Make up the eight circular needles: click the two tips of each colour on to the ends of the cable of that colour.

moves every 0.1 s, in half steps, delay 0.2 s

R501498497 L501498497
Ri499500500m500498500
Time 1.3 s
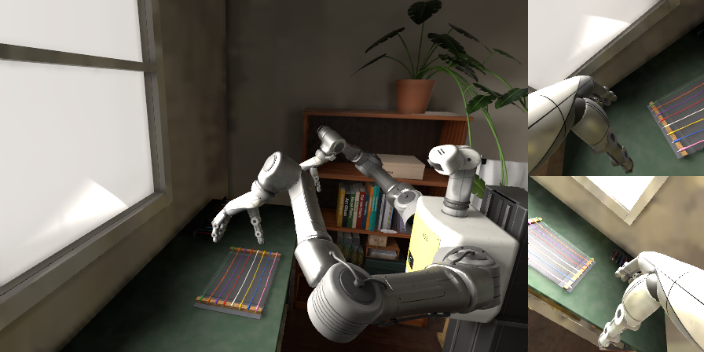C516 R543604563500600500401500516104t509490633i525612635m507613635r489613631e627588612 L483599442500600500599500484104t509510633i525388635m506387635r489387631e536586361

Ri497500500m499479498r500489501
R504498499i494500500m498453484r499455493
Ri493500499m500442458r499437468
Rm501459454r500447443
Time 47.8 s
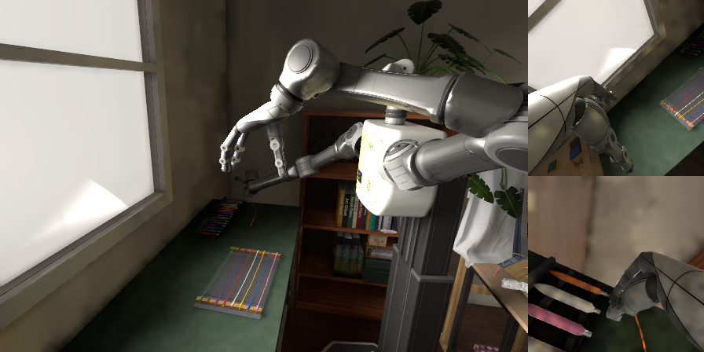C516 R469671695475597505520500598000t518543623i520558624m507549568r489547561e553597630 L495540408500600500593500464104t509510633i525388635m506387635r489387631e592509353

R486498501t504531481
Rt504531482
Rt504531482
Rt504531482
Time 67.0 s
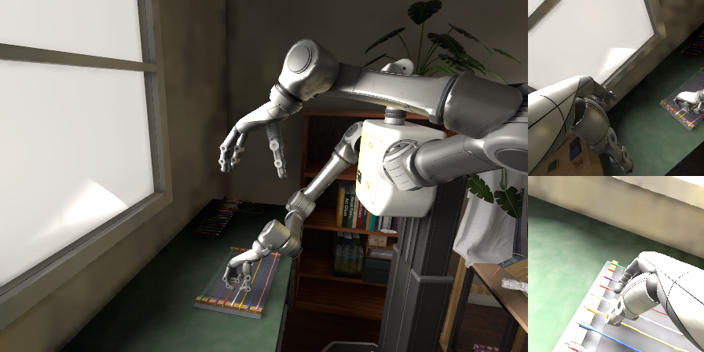C516 R478664468493595469402500522004t517536622i518566624m507547580r489543571e540623561 L495540408500600500593500464104t509510633i525388635m506387635r489387631e592509353

hold
hold
hold
R490514484
R478530466502498500500
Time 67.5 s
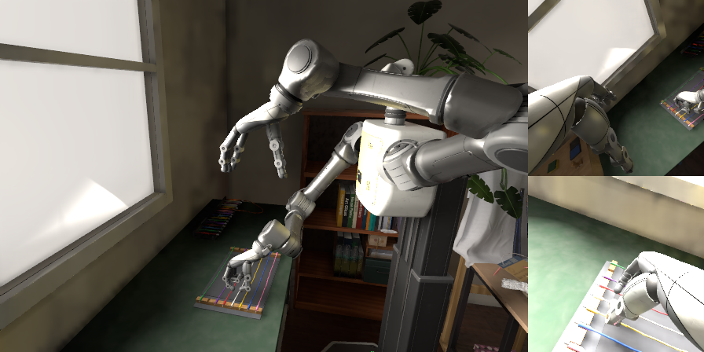C516 R478664468493595468402500522004t517536622i518566624m507547580r489543571e540623562 L495540408500600500593500464104t509510633i525388635m506387635r489387631e592509353

R482530467
R494522481502498500500
R501516494
R504512499
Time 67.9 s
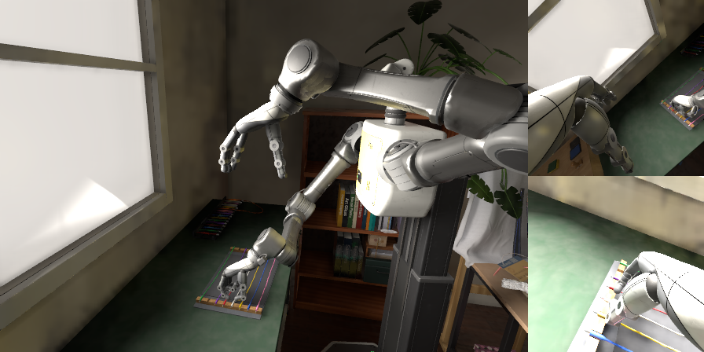C516 R475670463494595470402500521004t517536622i518566624m507547580r489543571e539622555 L495540408500600500593500464104t509510633i525388635m506387635r489387631e592509353

R502506501
hold
hold
R502504501t500500501i500499501
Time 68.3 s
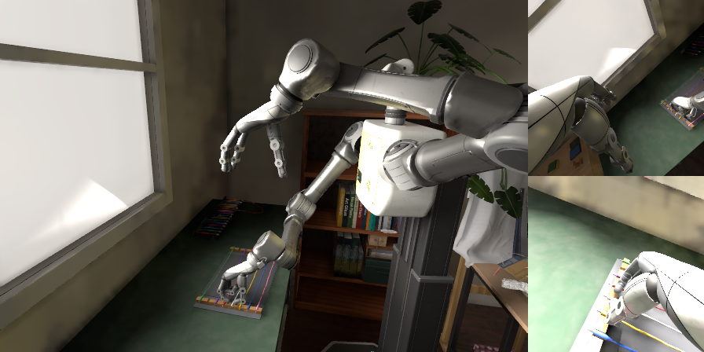C516 R475672462494595470402500520003t517536622i519565623m507547580r489543571e539623553 L495540408500600500593500464104t509510633i525388635m506387635r489387631e592509353

Rt500504501i500496501
hold
Rt501504500i501496500
Rt501505500i501496500
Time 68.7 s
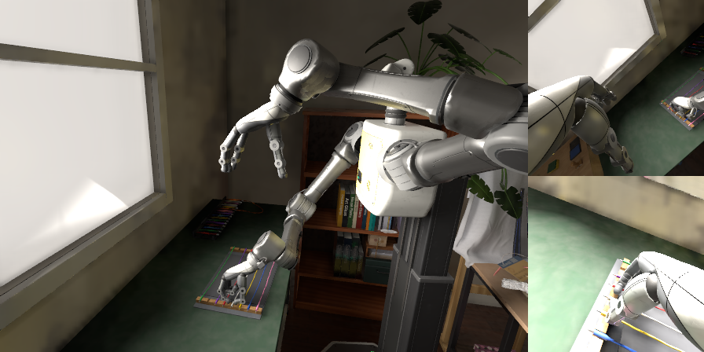C516 R475672462494595470402500520000t518539622i519562623m507547580r489543571e539623553 L495540408500600500593500464104t509510633i525388635m506387635r489387631e592510353

Rt500500501i500496500
Ri500496501
Rt500499500i500499500
Rt500504499i500498499m500500499r500500499
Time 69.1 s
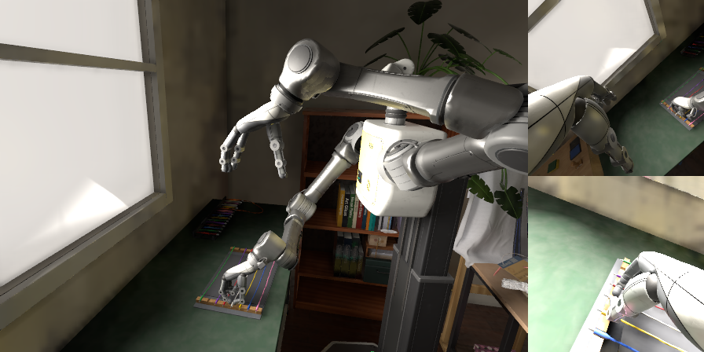C516 R475672462494595470402500520000t518541622i520558623m507547580r489543571e539623553 L495540408500600500593500464104t509510633i525388635m506387635r489387631e592510353

Rt501508497i501496497m500500497r500500497
Rt501511497i501493496m500500496
R501494504t501510497r500500497
R497486505t501510497m500500497r500500497
R493490504t500508497i501494496m500500497r500500497
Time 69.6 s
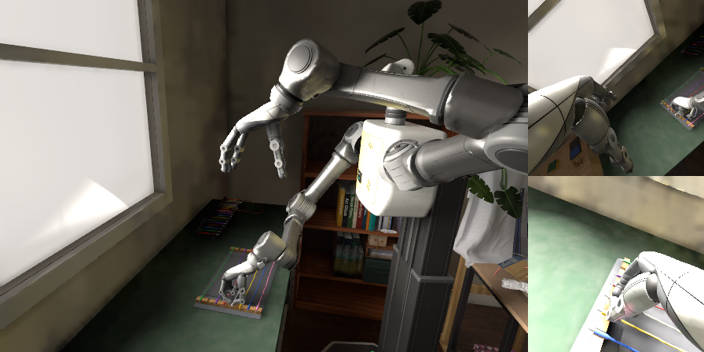C516 R475672462494595470402500520000t518541622i520557623m507547577r489543569e539623553 L495540408500600500593500464104t509510633i525388635m506387635r489387631e592510353

R491498504t501505498i501496498
R497506503t500502499i500499499m500500501r500500501e491494498
R500510502t500499500i500501500m500500502r500500502
Rm500500502
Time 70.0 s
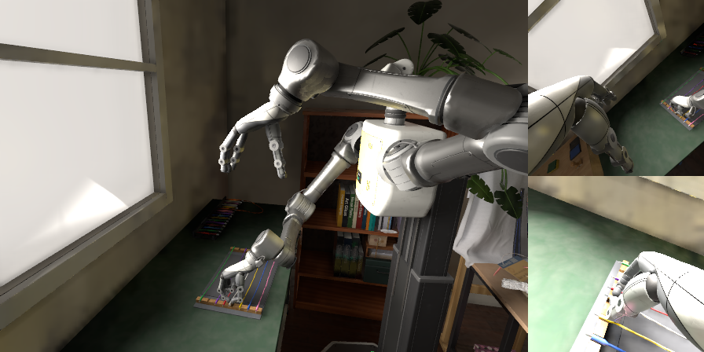C516 R473671462494595470402500520000t518541622i519558623m507547574r489543565e539622554 L495540408500600500593500464104t509510633i525388635m506387635r489387631e592510353

R502504501t500498501i500502501
Rt500500501m500500505r500500504
Rt500503499i500498499m500500503r500500503
R502502501i500496499m499500500r500501500
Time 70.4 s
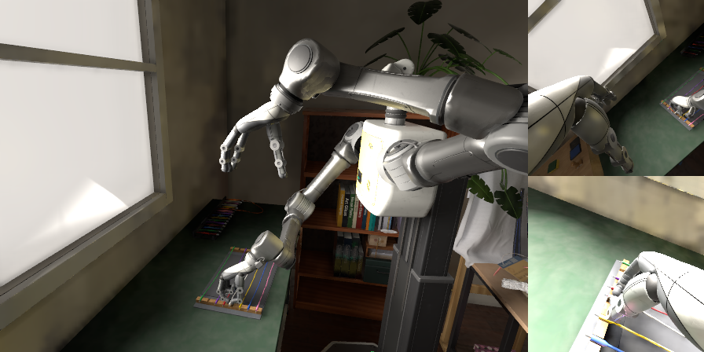C516 R473672462494595470402500520000t518541622i520558623m507547576r489543567e538622554 L495540408500600500593500464104t509510633i525388635m506387635r489387631e592510353

R500494502t500503499m500500497r500500497
R500486502m500500497r500500497
R502474501t500504499m500500497r500500497
R502470501t500505499m500500497r500500497
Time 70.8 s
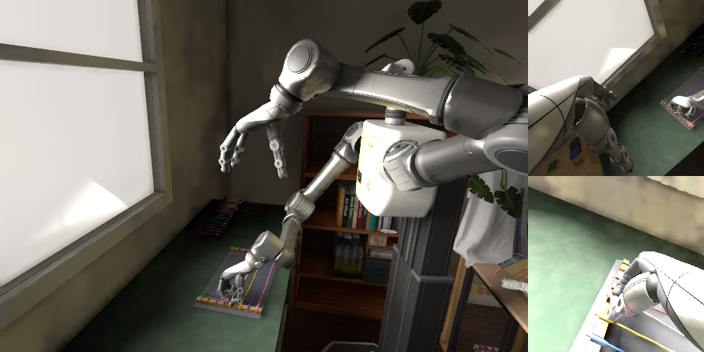C516 R473672463494595470402500520000t518542621i520557623m507547577r489544568e538622554 L495540408500600500593500464104t509510633i525388635m506387635r489387631e592510353

R502478501t500504499m500500497r500501497
Rm500500497
Rt500503499m500501498r500501498
Rm500501498r500501499
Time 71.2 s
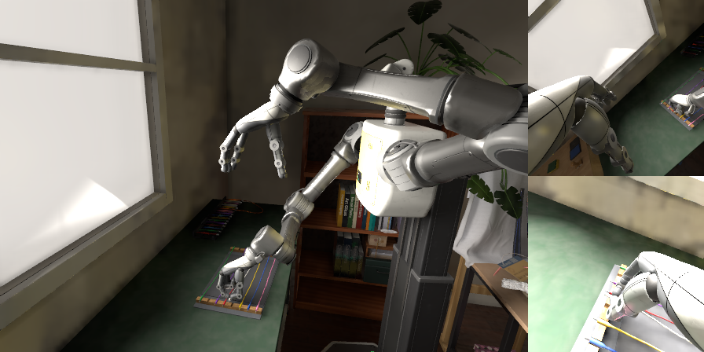C516 R473667462494595470402500520000t518542622i519558623m507547573r489544565e537621554 L495540408500600500593500464104t509510633i525388635m506387635r489387631e592510353

hold
R501494506
R494482520
R484468539t500504498
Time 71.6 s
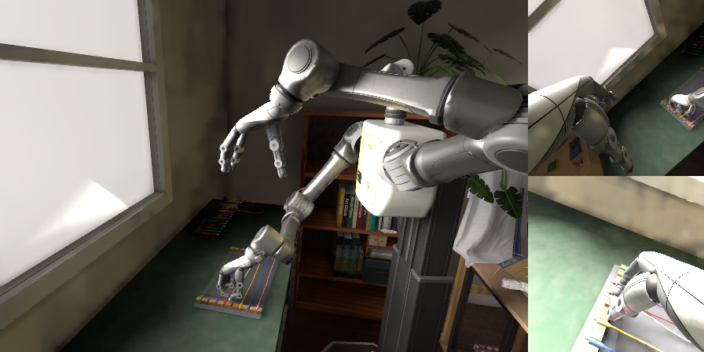C516 R473667462494595470402500520000t518542622i519558623m507548571r489545563e537621554 L495540408500600500593500464104t509510633i525388635m506387635r489387631e592510353

R473454562e479482550
R465446578500498502500e476478567
R458444594499500504500t500505498i501496498e481478578
R456448603497500507500t500506498i501495498m500500499r500501499e489478585
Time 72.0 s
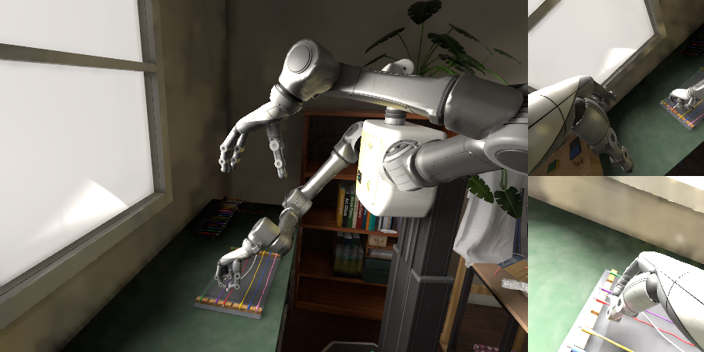C516 R469661470494595470402500520000t518542622i519558623m507548570r489545563e535619561 L495540408500600500593500464104t509510633i525388635m506387635r489387631e592510353

R455454607496500507500t500507498i501494497m500500498r500501498e496476587
R453458609497500507500t500506498i501495498e499474586
R456466611499500506500t500504498i500496498e501470584
R456470613499500506500t500504498i501496498m500500501e504468581
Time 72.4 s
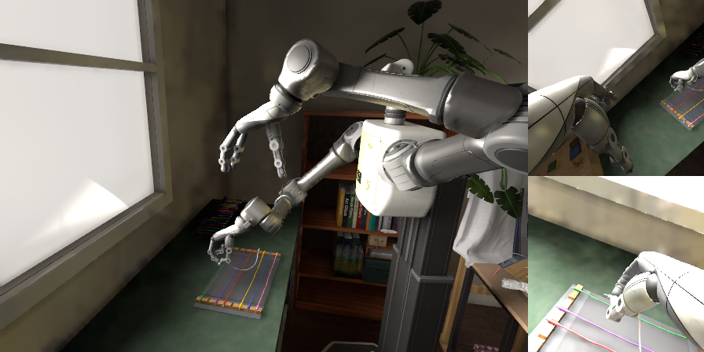C516 R459650492490594468402496520000t518542622i520557623m507548569r489546562e533615580 L495540408500600500593500464104t509510633i525388635m506387635r489387631e592509353

R459476614r500499501e510468580
R463480617501500504500e516468576
R473484621501504504500e521468575
R483488623500510502500t500505499i500495498
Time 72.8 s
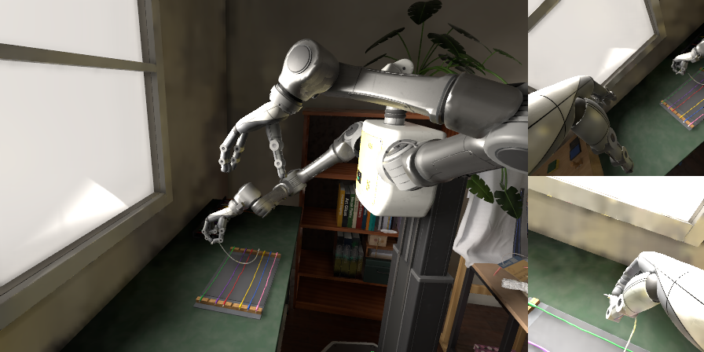C516 R449643516486594468402492520000t518542622i520557623m507548569r489546561e534608599 L495540408500600500593500464104t509510633i525388635m506387635r489387631e592509353

R500496623500522500500t500504499i500496498
R514504622500532500500
R518508623500538498500t500505498e547500545
R514508624501540498500i501495497r500501499e540494540
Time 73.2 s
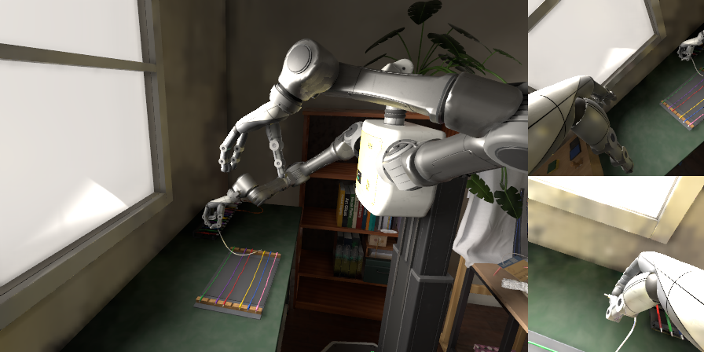C516 R445641543482594470404491528000t518542623i519557623m507548570r489545562e541603615 L495540408500600500593500464104t509510633i525388635m506387635r489387631e592509353

R512510624501540498500t500507497i501494497m500500499e539496534
R514512622500540498500t500508497i501493496e537498528
R518512621500540498500t501509497i502492496m500501498r500500499e535496527
R522514622501540496500t501509496i502491495
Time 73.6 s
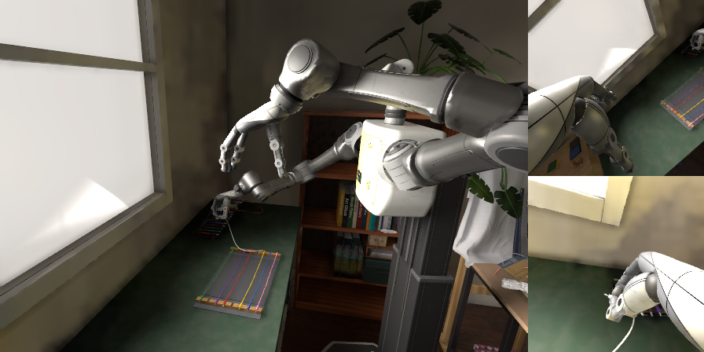C516 R447643570476594475416492554000t518542622i519557623m507548569r489546561e552603624 L495540408500600500593500464104t509510633i525388635m506387635r489387631e592509353

R528514621501540496500t501509496
R531516618500538498500t500509496e534496523
R533518618499538496500t500509496e534492523
R537518617499540496500t501507497i501492496e529494518
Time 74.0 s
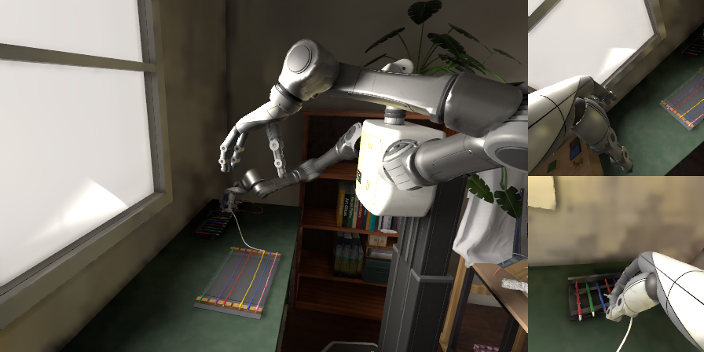C516 R452646597472594483435495576000t518542622i520558624m507549568r489546560e560602630 L495540408500600500593500464104t509510633i525388635m506387635r489387631e592509353

R539520616501540496500t500508496i501491495e528496514
R539522614501538496500t501509496e523498511
R539522614499540494500t501509496e519496510
R539524614499540494500t501510496e514496507
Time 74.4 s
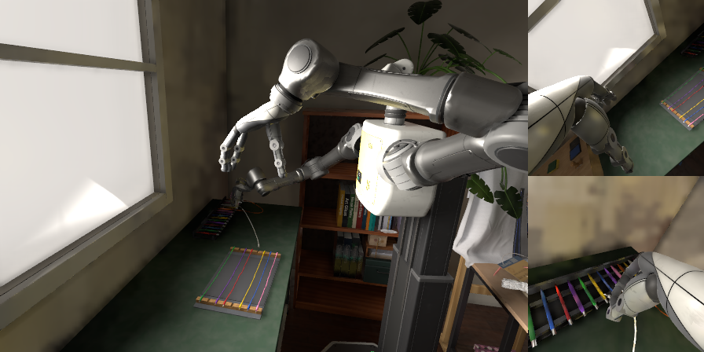C516 R459650623470595490460497592000t518542622i520557623m507549568r489546560e568600635 L495540408500600500593500464104t509510633i525388635m506387635r489387631e592509353

R538526612499538494500e509498504
R538528612499538496500e502500501
R536532613499540496500e495502497
R532536612501538498500t501509496e484506491
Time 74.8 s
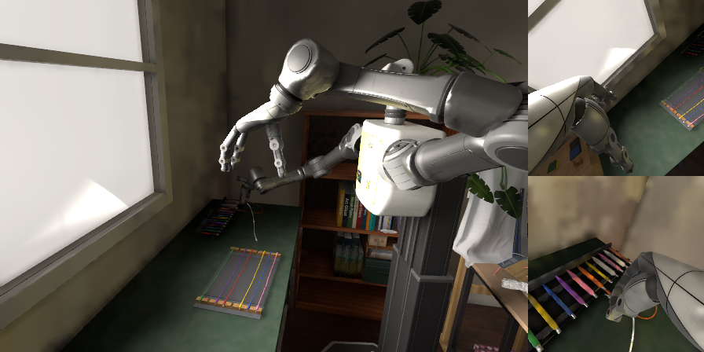C516 R467656649472596497488500599000t518542622i519557623m507549567r489546560e573599638 L495540408500600500593500464104t509510633i525388635m506387635r489387631e592509353

R523544610501532498500e474508484
R515548601502526500500e462508478
R501542576502516500500
R491530549
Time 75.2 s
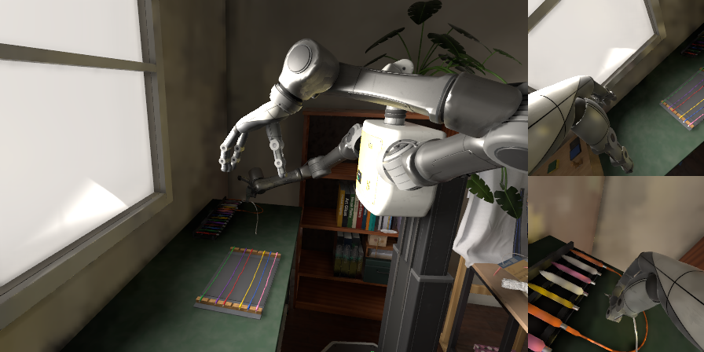C516 R474664674474597503516501599000t518542622i519557623m507549567r489546560e570600637 L495540408500600500593500464104t509510633i525388635m506387635r489387631e592509353

R487516524
R490504509
R494500499
Rt500506498i501494497
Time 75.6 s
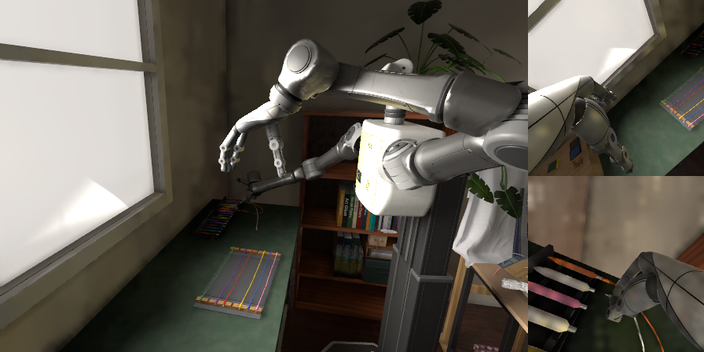C516 R473672687475597505523501597000t518542622i519557623m507549567r489546560e562600632 L495540409500600499593500464104t509510633i525388635m506387635r489387631e592509353

Rt500504498i501496498m500500501
Rt500504498r500500501
Rt500504498m500499502
Rt500504498r500500502
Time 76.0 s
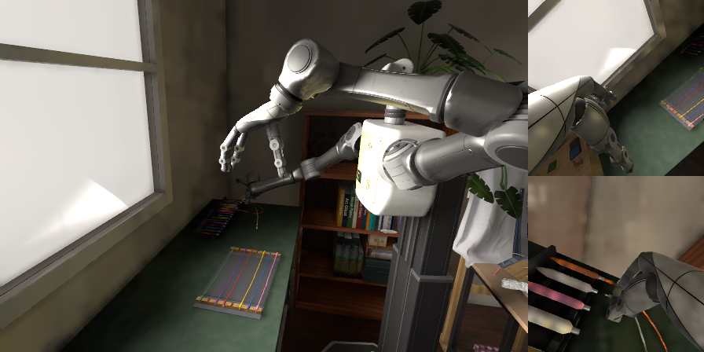C516 R472672687475597506522500597000t518542622i519557623m507549568r489546560e561601631 L495540408500600499593500464104t509510633i525388635m506387635r489387631e592509353

R501498498
hold
R503496497
hold
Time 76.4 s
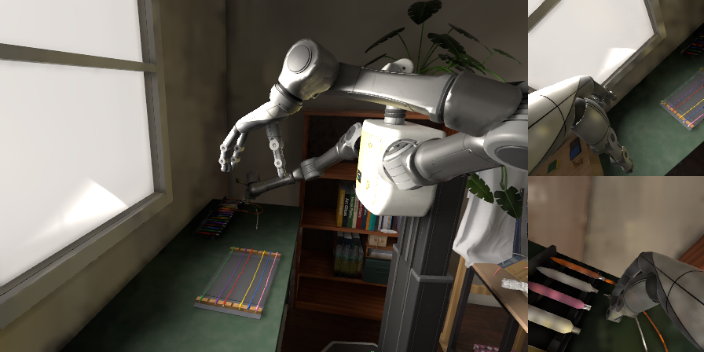C516 R472672687475597506522500597000t518542622i520557623m507548569r489546562e561601631 L495540408500600499593500464104t509510633i525388635m506387635r489387631e592509353

R502498500
hold
R498496500500494500500
R497494505500488500500
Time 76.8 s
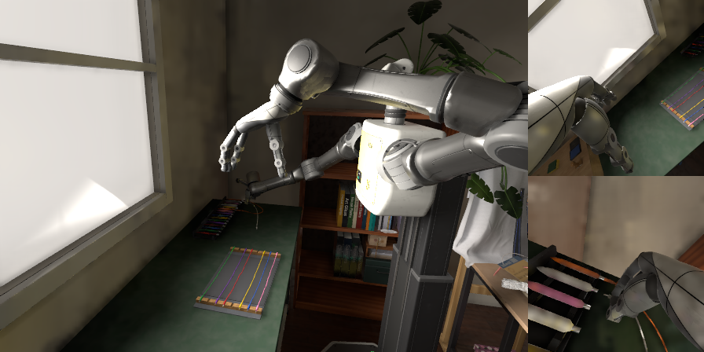C516 R472672687475597506522500597000t518542622i520557623m507548569r489546562e561601632 L495540408500600499593500464104t509510633i525388635m506387635r489387631e592509353

R497494505500484500500
R499496502500482502500
R498496500500486502500
hold
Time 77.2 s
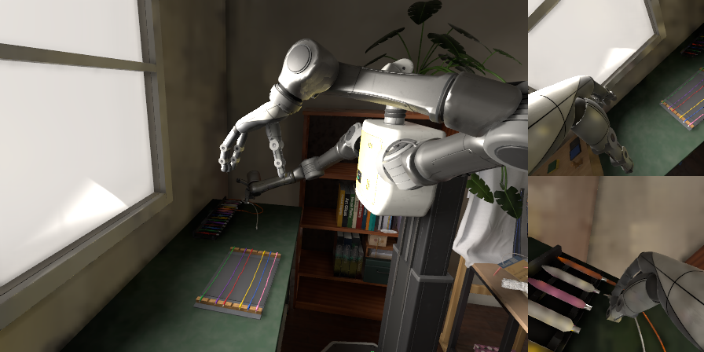C516 R471672687475597504515500599000t518542622i520557623m507548569r489546562e562600633 L495540408500600500593500464104t509510633i525388635m506387635r489387631e592509353

R502496500500498500500
hold
R502498500
hold
